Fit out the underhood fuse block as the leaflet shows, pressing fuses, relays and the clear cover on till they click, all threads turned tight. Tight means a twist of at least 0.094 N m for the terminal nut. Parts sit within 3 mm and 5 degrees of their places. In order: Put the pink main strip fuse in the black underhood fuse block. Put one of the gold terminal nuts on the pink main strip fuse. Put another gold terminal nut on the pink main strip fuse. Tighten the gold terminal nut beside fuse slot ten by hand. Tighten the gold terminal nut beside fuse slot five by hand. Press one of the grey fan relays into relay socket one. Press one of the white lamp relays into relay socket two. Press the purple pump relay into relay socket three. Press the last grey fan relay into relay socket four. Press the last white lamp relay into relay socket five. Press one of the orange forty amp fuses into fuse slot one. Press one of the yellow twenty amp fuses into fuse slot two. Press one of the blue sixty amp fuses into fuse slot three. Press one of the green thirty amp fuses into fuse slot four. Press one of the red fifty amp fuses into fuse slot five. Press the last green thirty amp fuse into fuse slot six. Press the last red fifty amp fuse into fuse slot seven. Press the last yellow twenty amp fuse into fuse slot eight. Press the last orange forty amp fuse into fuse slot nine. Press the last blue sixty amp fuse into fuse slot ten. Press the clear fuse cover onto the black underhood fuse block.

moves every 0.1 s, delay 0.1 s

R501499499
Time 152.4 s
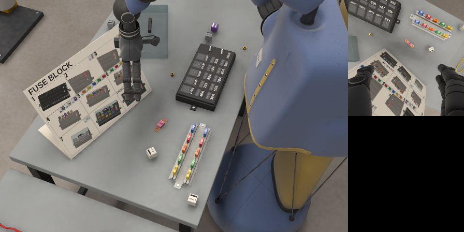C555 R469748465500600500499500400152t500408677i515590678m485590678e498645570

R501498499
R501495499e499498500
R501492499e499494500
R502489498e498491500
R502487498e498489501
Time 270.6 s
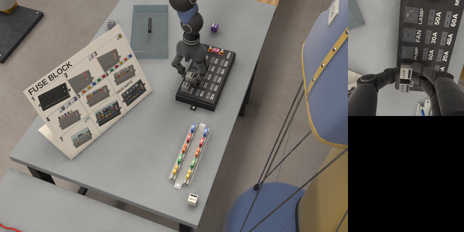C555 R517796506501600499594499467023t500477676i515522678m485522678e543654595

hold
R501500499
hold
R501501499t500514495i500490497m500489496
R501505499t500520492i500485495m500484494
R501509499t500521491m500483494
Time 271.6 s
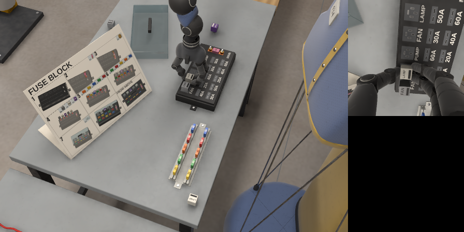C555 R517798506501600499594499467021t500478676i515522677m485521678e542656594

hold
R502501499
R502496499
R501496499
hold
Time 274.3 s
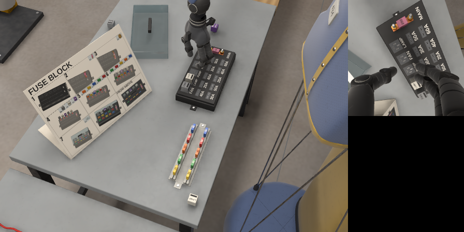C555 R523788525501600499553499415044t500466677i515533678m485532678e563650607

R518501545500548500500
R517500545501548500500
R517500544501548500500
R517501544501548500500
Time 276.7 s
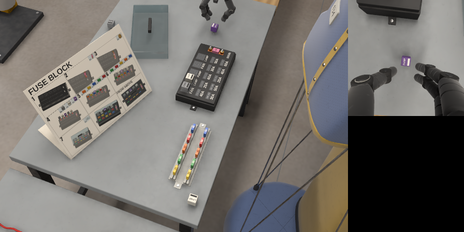C555 R548796591500600500405500533044t500466677i515533678m485532678e630646620

R498514489500504500500
R499516491501504500500
R500516494t500504500i500496500m500496500
R500512497t500503499i500498499m500497499
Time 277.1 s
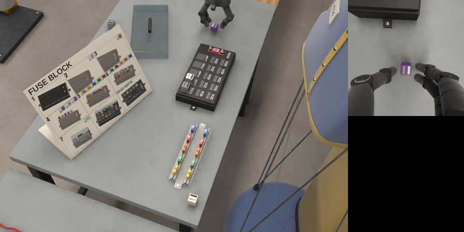C555 R546803588501600500407500538044t500466677i515533678m485532678e624648620

R501507499t500503500i500497500m500497500
Rt500503499i500497499m500497499
R501499498t500507499i500495499m500494499
Rt500501500i500499500m500499500
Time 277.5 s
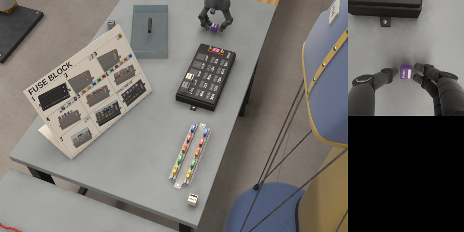C555 R546806588500600501407500538036t500470676i515529677m485528678e621649620

Rt500503500i500498500m500497500
Rt500502501i500497501m500497501
Rt500503501
Rt500503501i500496501m500496501
Rt500501500i500496500m500495500
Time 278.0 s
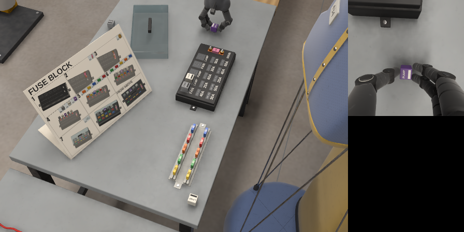C555 R546806588500600501407500538027t500475676i515525678m485524678e621649620

Rt500499500i500495500m500499500
Rt500503499i500498499m500497499
Rt500508498i500497499m500495498
Rt500513496i500494498m500492497
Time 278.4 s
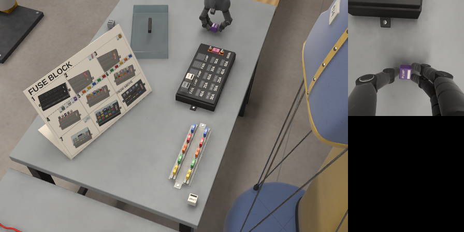C555 R546806588500600501407500538025t500474677i515522678m485522679e621649620

Rt500513495i500492497m500491496
Ri500491497m500490497
Rt500512496
hold
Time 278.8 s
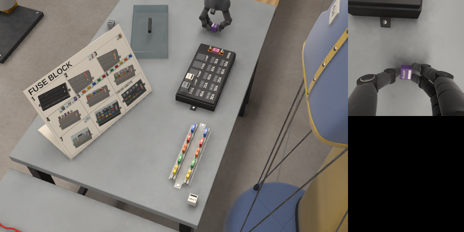C555 R546806588500600501407500538023t500477676i515522678m485522678e621649620

hold
hold
R501495499t500510497i500492498m500491497
R501491499t500509497i500493498
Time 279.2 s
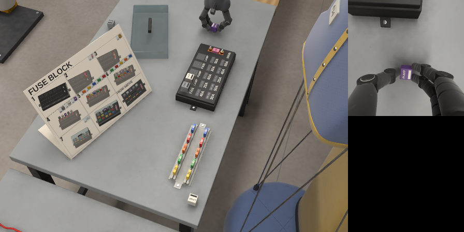C555 R546806588500600501407500538023t500477676i515522678m485522678e621649620

R501487499m500492498
R500484499t500508498i500494498m500493498
R499481497500497500500
R497479493500492500500
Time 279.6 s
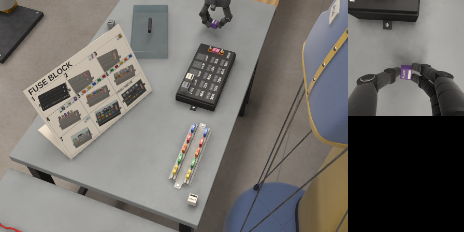C555 R546801587500600501407500537023t500476677i515522678m485522678e624648620

R492480488500485500500
R488483484500477499500t500508497i500495498
R483486478500469499500
R480490474500462500500m500494498e475501501
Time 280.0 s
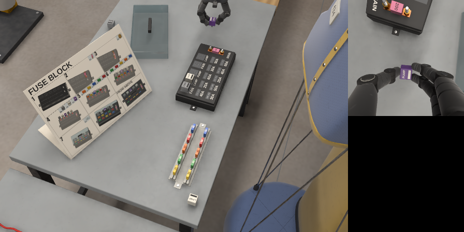C555 R542793582500600500400500509023t500476677i515523678m485522678e624647620

R479494470500457500500t500507498e468501499
R478496466500453500500e463501498
R480498465500452500500
R482498464500452500500
